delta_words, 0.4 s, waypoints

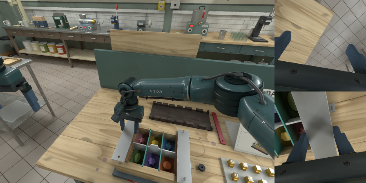R -34 470 373, -3 100 -6, -96 -1 27, 49. L -371 279 304, 0 100 1, -100 0 0, 110. Base. Head 0 36. Camera 594, 0 59 81, 100 0 0

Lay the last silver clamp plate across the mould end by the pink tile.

R left 1 down 3 away 1 tipaway 0 close 10 L right 0
